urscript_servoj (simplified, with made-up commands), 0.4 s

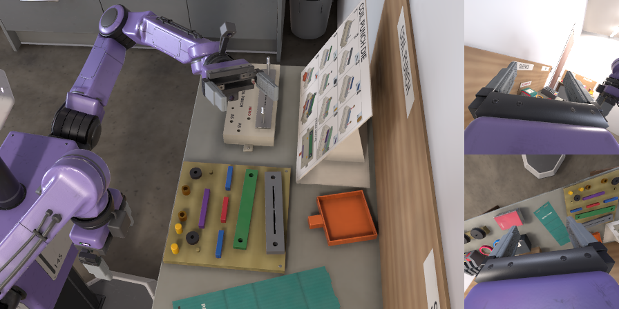R joints 159 29 71 89 97 138 -172, 346 -100 354, 0 1 -100, 1 100 1, 94. L joints 168 69 36 112 56 -21 88, 524 197 448, 59 -74 32, -81 -56 19, 94. Torso joints 725. Base. Camera 677 -423 1148, -18 56 -81, 97 23 -6
right: servoj([2.7684, 0.5077, 1.2357, 1.5563, 1.6843, 2.4080, -3.0051])
right: rq_move(0)
left: servoj([2.9318, 1.2110, 0.6325, 1.9615, 0.9831, -0.3578, 1.5388])
left: rq_move(0)
set_torso([0.725])
set_base([0.000, 0.000, 0.0000])

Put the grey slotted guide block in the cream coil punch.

right: servoj([2.7696, 0.5079, 1.2354, 1.5560, 1.6839, 2.4091, -3.0060])
left: servoj([2.9071, 1.1163, 0.6855, 1.9398, 0.6708, -1.0320, 1.6118])
set_base([0.000, 0.000, 0.0002])
